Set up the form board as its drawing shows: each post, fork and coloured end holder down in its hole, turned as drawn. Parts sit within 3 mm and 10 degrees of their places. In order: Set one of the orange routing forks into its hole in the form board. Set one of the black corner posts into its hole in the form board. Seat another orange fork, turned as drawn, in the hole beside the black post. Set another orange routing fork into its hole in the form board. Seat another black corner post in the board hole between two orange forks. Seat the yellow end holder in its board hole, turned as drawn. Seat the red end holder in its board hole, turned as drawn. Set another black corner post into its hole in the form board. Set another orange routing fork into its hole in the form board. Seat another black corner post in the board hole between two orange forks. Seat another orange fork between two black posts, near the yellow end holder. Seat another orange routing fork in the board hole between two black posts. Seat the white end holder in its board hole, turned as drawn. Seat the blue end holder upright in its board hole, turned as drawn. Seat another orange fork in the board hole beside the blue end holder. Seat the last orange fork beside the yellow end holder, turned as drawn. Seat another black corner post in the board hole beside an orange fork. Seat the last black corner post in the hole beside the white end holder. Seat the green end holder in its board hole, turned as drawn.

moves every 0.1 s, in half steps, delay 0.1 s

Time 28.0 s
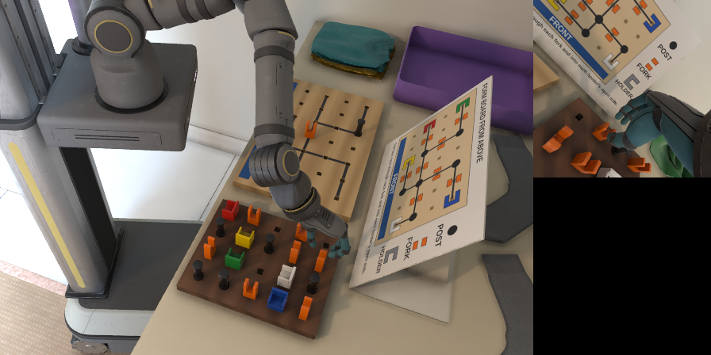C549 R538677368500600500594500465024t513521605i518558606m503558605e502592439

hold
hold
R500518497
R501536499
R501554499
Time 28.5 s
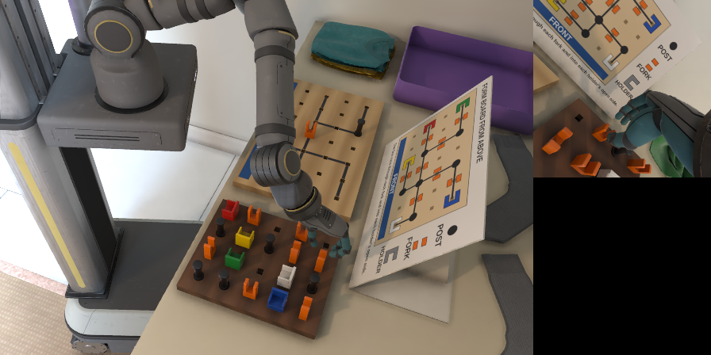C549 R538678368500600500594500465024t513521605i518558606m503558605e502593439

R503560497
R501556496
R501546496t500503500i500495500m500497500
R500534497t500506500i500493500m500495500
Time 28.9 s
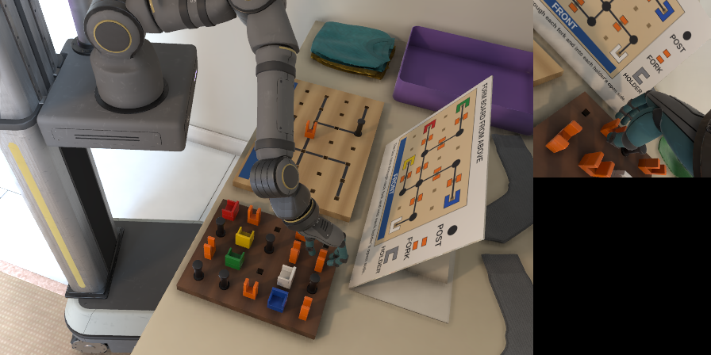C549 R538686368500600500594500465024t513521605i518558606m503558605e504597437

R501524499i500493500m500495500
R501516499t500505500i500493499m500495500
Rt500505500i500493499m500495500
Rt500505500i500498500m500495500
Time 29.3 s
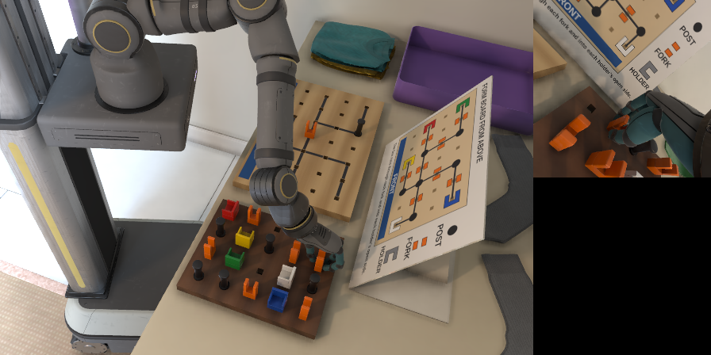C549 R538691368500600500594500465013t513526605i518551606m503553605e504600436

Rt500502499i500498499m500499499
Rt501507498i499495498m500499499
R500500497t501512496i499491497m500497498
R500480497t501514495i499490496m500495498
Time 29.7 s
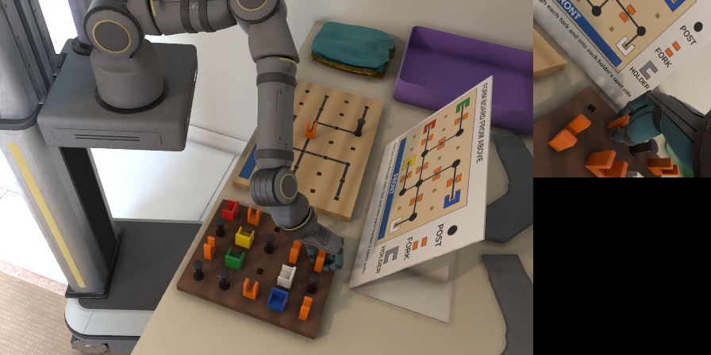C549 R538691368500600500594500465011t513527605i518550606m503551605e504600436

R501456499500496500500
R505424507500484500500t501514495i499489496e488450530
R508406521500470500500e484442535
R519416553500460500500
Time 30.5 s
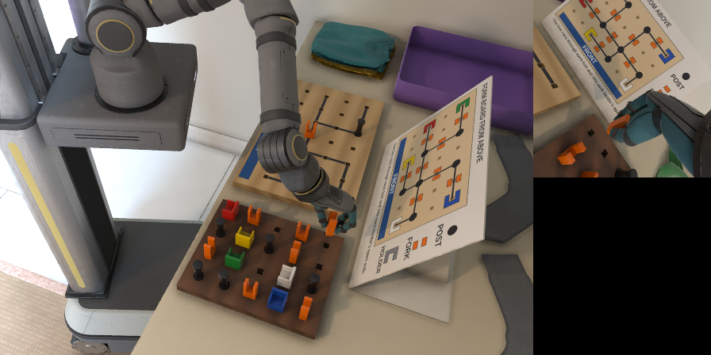C549 R542673380500600500600500490009t512528604i517549605m503551605e501588444

R545502631501452499500e482484573
R545502631503452500500
R545504631501452501500
R545502631501452501500
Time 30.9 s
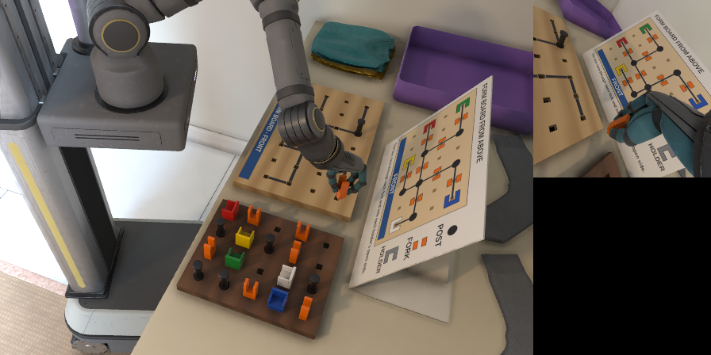C549 R550673402501600500598500518009t512528604i517549605m503550605e499586454

R545502631500454500500e481494559
R542502631500454500500e481498556
R542502631500454500500e484504553
R543502630500452500500e485506546
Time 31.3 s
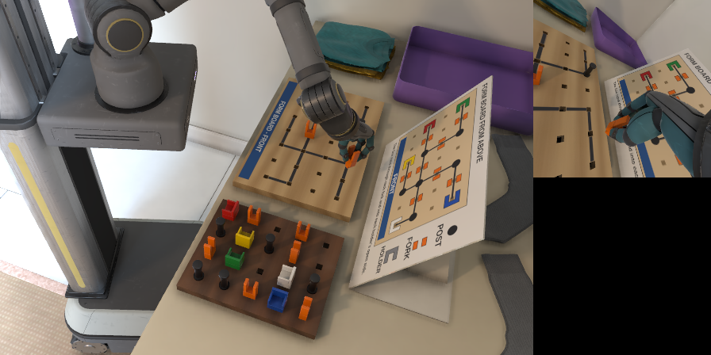C549 R557673424500600500590500543009t512528604i517549605m503550605e496585462

R545502631501452499500e489512541
R545502631501452499500e492518539
R545502631503454500500e494522536
R542504631501454501500e498528531
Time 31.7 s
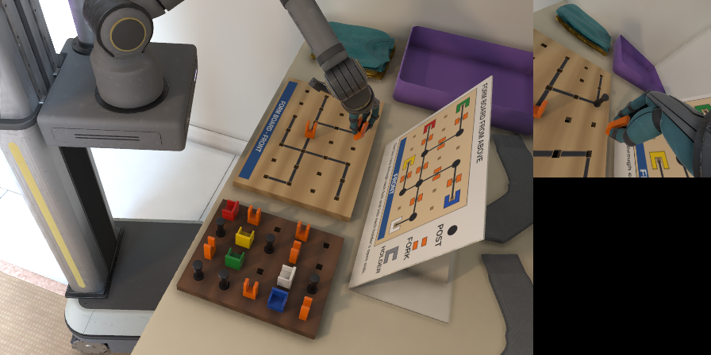C549 R565672445500600500575500566009t512528604i517549605m503550605e495587468

R542508629500452500500e504536525
R537528616500452500500e512552517
R531548596501454499500
R522560561501458499500
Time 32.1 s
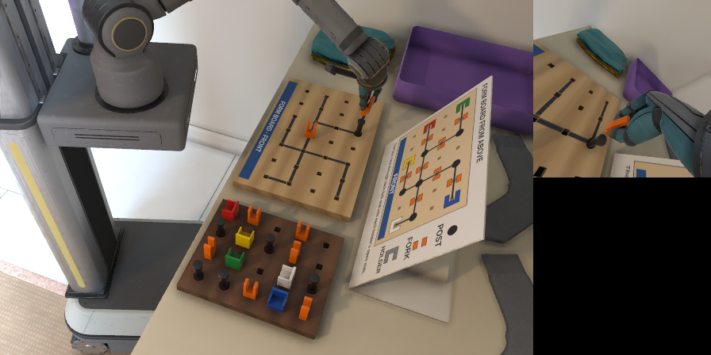C549 R571674467500600499555501584009t512528604i517549605m503550605e496593471

R510560531501464499500
R503550508
R500536500
R500522497
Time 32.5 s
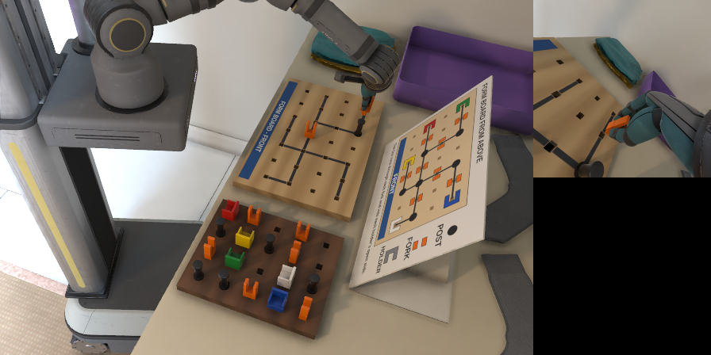C549 R574683475500600500536500593009t512528604i517549605m503550605e500603468

R500510497500498500500
hold
hold
hold
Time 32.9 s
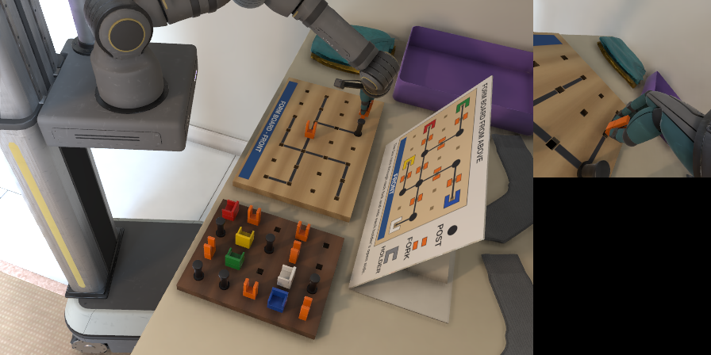C549 R574685475500600500534500594009t512528604i517549605m503550605e501604467

hold
hold
hold
R499500499
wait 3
R500502497
R500504497503502494500
R498508496502504489500
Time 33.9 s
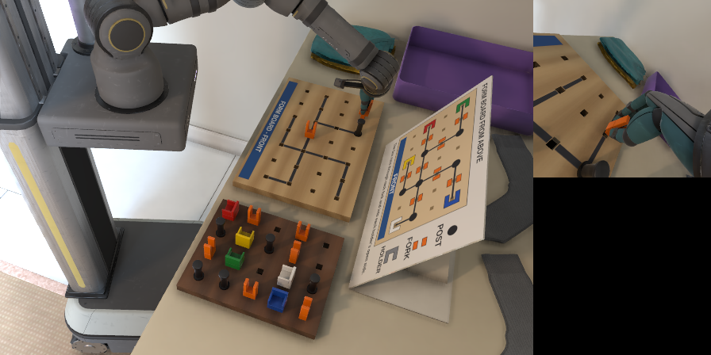C549 R574685475500600500534500594009t512528604i517549605m503550605e501604468

R498510496
R497514497500504494500
R499514499
R499514499t501513496
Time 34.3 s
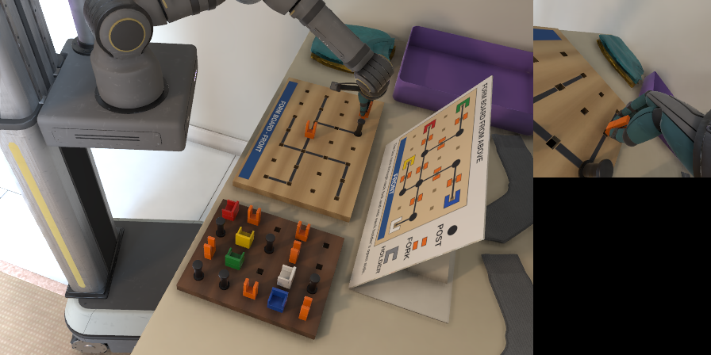C549 R574686475505600501536498593009t512528604i517549605m503550605e500603468

R500514497
R500516497
R500516497
R499516499
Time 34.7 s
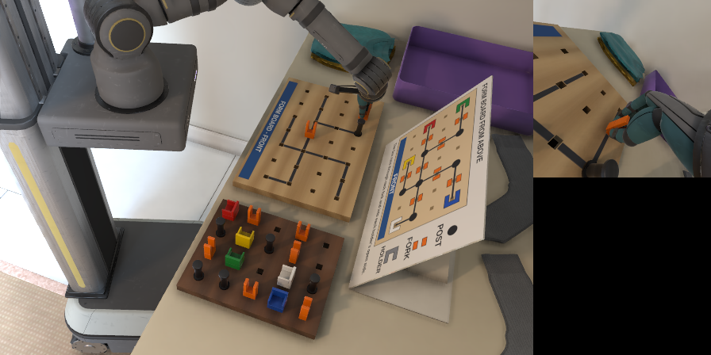C549 R574688475505600500536498593009t512528604i517549605m503550605e500604468

hold
Rt500510497i500492498m500497499
Rt500504499i500497499m500499499
Rt500499500i500501500m500501500
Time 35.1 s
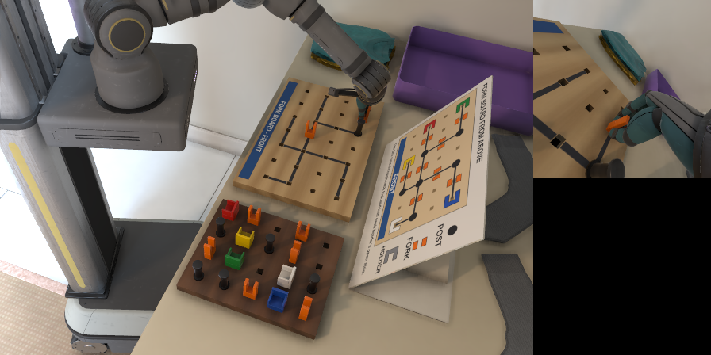C549 R574690475505600500536498593009t512528604i517549606m503550605e501605468

Rt500499500m500501500
Rt500498500i500502500m500502500
Rt500498500i500503500m500503500
Rt501495500i500507500m500506500
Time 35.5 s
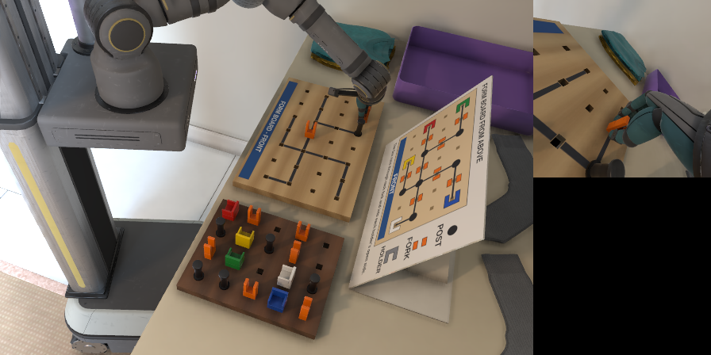C549 R574690475505600500536498593013t511526605i517551606m503552605e501605468

hold
hold
hold
hold
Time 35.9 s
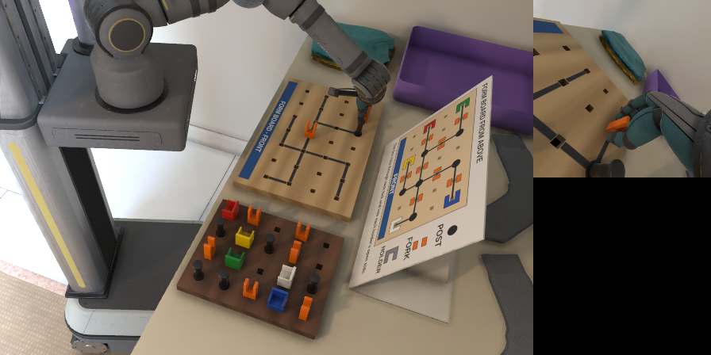C549 R574690475505600500536498593024t512521605i517557606m503557605e501605468

Ri501500500m501500500
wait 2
R500474497e491488516
R497446494
R485420478
R467416456
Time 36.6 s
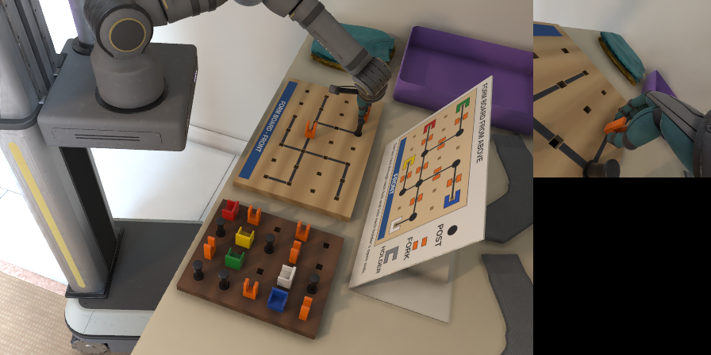C549 R574687475505600500536498593024t512521605i518557606m504558605e500603469

R443436429
R426462407500498503500e477442501
R414486393e484458496
R411498387
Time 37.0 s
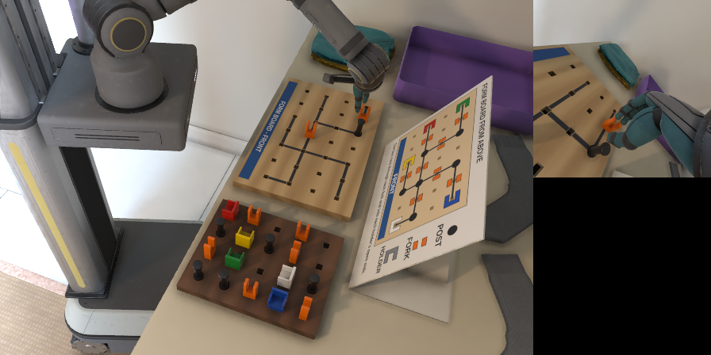C549 R567675466506600500536498593024t512521605i518557606m504558605e496592469

R411502387
R409504386499498504500
R409504386e502482474
R409504386e505488472
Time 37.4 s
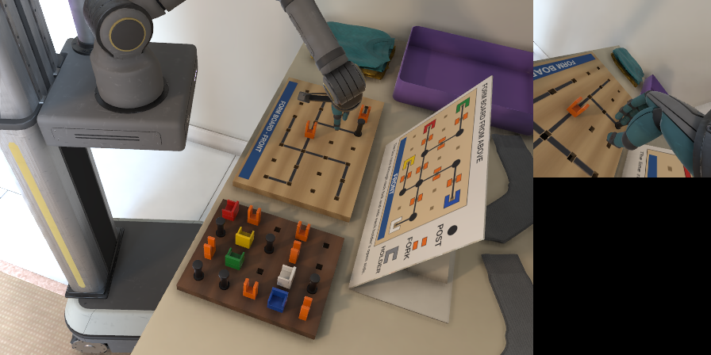C549 R552674448505600500536498593024t512521605i518557606m504558605e496586465

R409504386500500503500e507492469
R411504387500500503500e509496464
R411504387
R412504389499498504500
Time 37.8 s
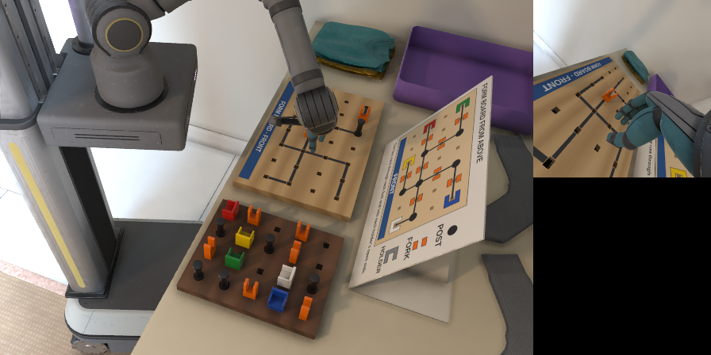C549 R537675430503600500535498594024t512521605i518557606m504558605e497585458

R411502387
R412504389e512510443
R412506389500500503500e512518440
R415510394500500503500e510522439
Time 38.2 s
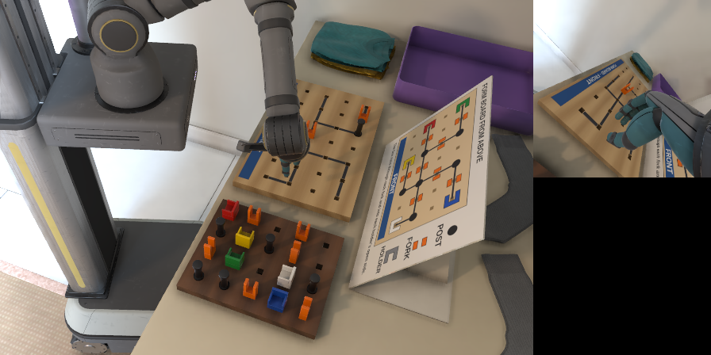C549 R522675412502600500535499594024t512521605i518557606m504558605e500586448

R429514409e508522445
R443516429500498503500
R463518452
R476518467
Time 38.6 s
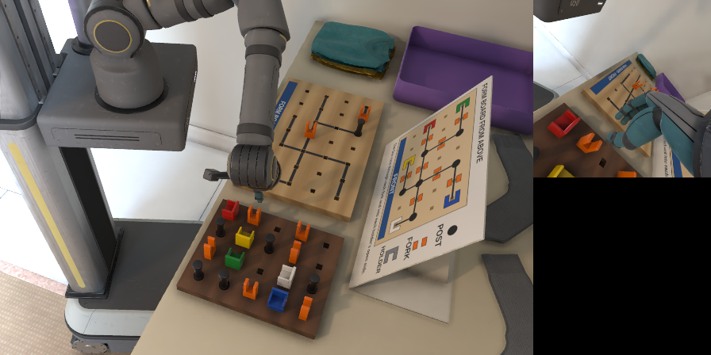C549 R509676397501600500535499594024t512521605i518557606m504558605e501591436

hold
R495510490
hold
hold
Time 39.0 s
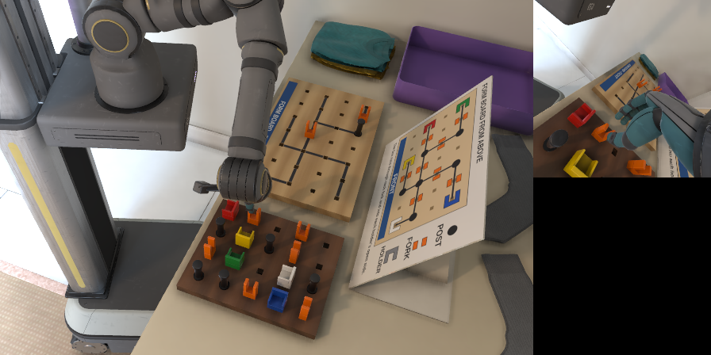C549 R506678393500600500534499594024t512521605i518557606m504558605e502593432

hold
hold
hold
R503502497
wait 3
R501520496
R501536496
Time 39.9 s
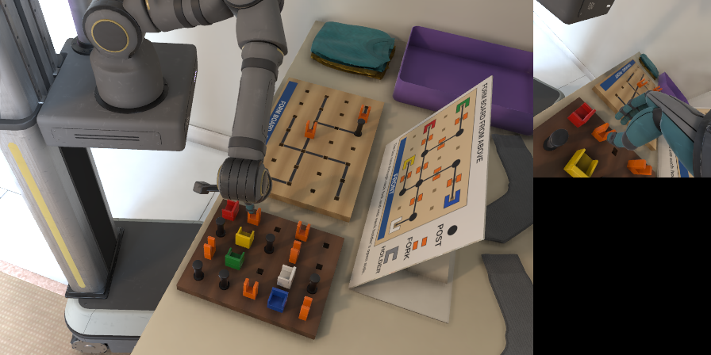C549 R506678393500600500534500594024t512521605i518557606m504558605e502593432

R503554497
R501560499
R501556499e509526505
R500546497t500504500i500496500m500498500
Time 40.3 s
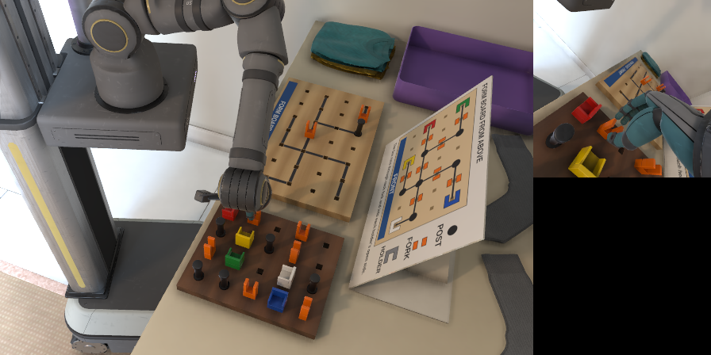C549 R506685393500600500534499594024t512521605i518557606m504558605e502597430

R500534497t500506500i500493500m500495500
R500524497
Rt500505500i500493500m500495500
Rt500505500i500493500m500495500
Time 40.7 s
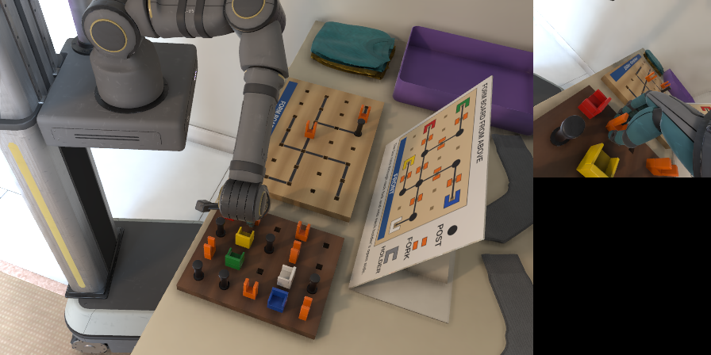C549 R506691393500600500534500594015t512525605i518552606m504554605e503601429

Rt500501500i500496500m500495500
Rt500502500m500499500
Rt501507498i499494498m500499499
R501500496t502513496i499491496m500498498
R503482497t502516494i499488495m500496498
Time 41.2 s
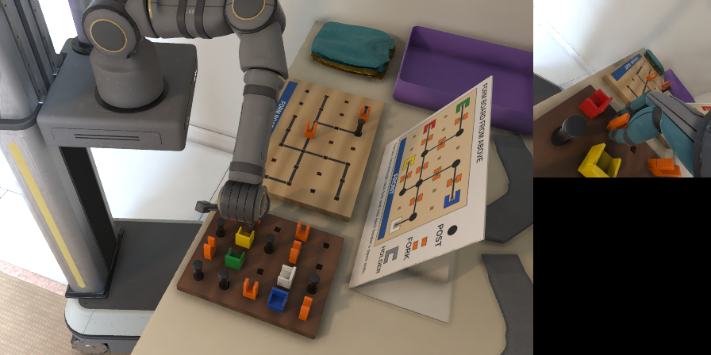C549 R506691393500600500534500594011t512526605i518549607m504551606e503601429

R501458499
R505426507t501514495e492444541
R511406518e487432559
R526416551e485430581
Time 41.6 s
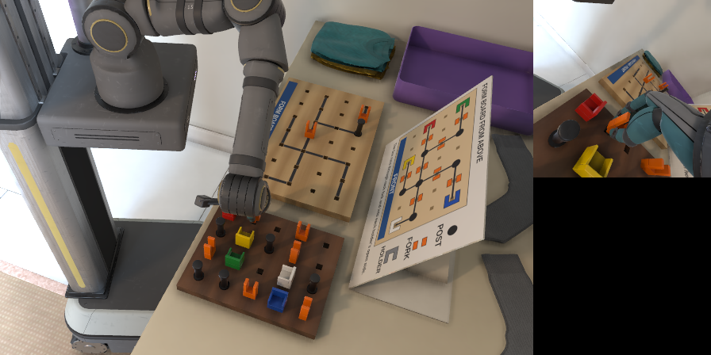C549 R506686393501600500534500594009t512528604i518549606m504551605e503597430

R540440583e481436600
R552472608e479446611
R557490621e475456610
R559500622e469464605
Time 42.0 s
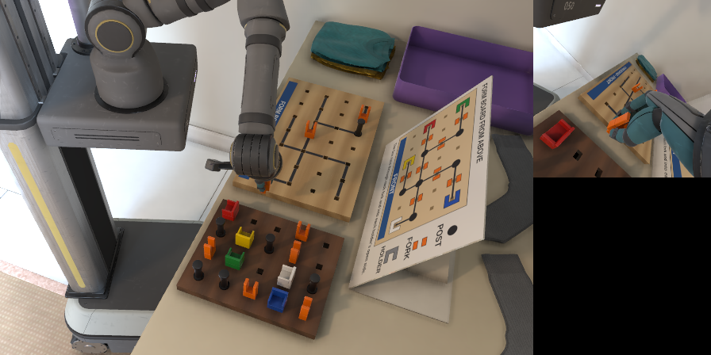C549 R511674404501600500534500594009t512528604i518549606m504551605e500587443

R559502625e464466600
R559502625e460470594
R559502625e457474588
R560502624e456478580
